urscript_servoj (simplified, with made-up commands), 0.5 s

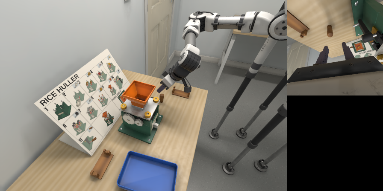R joints 43 82 -98 117 -127 100 115, 733 44 118, 37 -33 -87, 67 74 -1, 44. Torso joints 661. Base. Camera 841 610 614, -1 -72 -69, -100 4 -2
servoj([0.7542, 1.4369, -1.7048, 2.0431, -2.2150, 1.7471, 2.0038])
rq_move(153)
set_torso([0.661])
set_base([0.000, 0.000, 0.0000])

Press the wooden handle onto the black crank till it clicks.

servoj([0.5550, 1.5459, -1.9776, 1.9578, -2.2482, 1.8252, 2.4692])
set_base([0.000, 0.000, 0.0001])
